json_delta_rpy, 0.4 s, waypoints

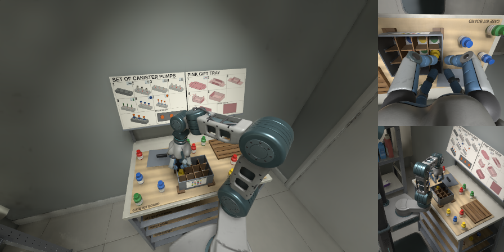R 426 106 166, 1 10 -99, 70 71 8, 29, tips 0 -24 157, 24 0 157, 0 24 157, -24 0 157. Base. Camera 24 143 704, 78 -18 -60, -22 -97 0

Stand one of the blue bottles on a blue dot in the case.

{"arm": {"position": {"x": -27.3, "y": 83.5, "z": -21.3}, "rotation": {"roll": -4.8, "pitch": 0.6, "yaw": 0.0}, "grip": 0.19, "thumb": {"thumb_x": 0.0, "thumb_y": 0.2, "thumb_z": 0.0}, "index": {"index_x": 0.7, "index_y": 0.0, "index_z": 1.0}, "middle": {"middle_x": 0.0, "middle_y": 0.7, "middle_z": 0.0}, "ring": {"ring_x": -1.1, "ring_y": 0.0, "ring_z": 0.0}}}
